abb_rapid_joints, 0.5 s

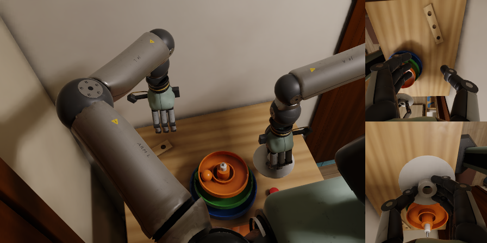R joints 97 17 -113 109 -68 -1 1, 442 -46 164, 1 0 -100, -100 0 -1, 34, tips 0 -24 144, 23 19 145, 0 28 147, -23 18 145. L joints 112 32 -124 84 -71 21 -49, 605 257 264, -1 0 -100, 99 -15 -1, 62, tips 0 40 145, 23 -39 147, 0 -39 147, -23 -38 147. Torso joints 916. Base. Camera -56 273 1101, 60 -6 -80, -21 -97 -8
T_ROB_R: MoveAbsJ [96.8,17.0,-112.6,109.3,-68.2,-1.1,1.0], vmax, fine, tool0;
T_ROB_R: g_MoveTo 34.4;
T_ROB_R: Set_thumb [0.0,-24.0,144.5];
T_ROB_R: Set_index [23.0,18.8,144.9];
T_ROB_R: Set_middle [0.0,28.1,146.9];
T_ROB_R: Set_ring [-23.0,17.8,144.8];
T_ROB_L: MoveAbsJ [112.0,31.9,-123.9,83.8,-70.7,20.8,-49.0], vmax, fine, tool0;
T_ROB_L: g_MoveTo 62.1;
T_ROB_L: Set_thumb [0.0,40.4,145.0];
T_ROB_L: Set_index [23.0,-38.9,146.6];
T_ROB_L: Set_middle [0.0,-39.4,146.9];
T_ROB_L: Set_ring [-23.0,-38.4,146.6];
Set_torso [916.5];
Set_base [0.0,0.0,0.0];

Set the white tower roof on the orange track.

T_ROB_R: MoveAbsJ [103.2,0.8,-109.3,98.1,-69.1,9.8,7.1], vmax, fine, tool0;
T_ROB_R: g_MoveTo 19.4;
T_ROB_R: Set_thumb [0.0,-14.7,142.0];
T_ROB_R: Set_index [23.0,17.6,144.7];
T_ROB_R: Set_middle [0.0,15.2,143.7];
T_ROB_R: Set_ring [-23.0,18.2,144.7];
T_ROB_L: MoveAbsJ [112.0,31.9,-123.9,83.9,-70.7,20.8,-48.8], vmax, fine, tool0;
T_ROB_L: Set_thumb [0.0,41.1,145.0];
T_ROB_L: Set_index [23.0,-38.2,146.9];
T_ROB_L: Set_middle [0.0,-39.1,146.8];
T_ROB_L: Set_ring [-23.0,-38.8,146.6];
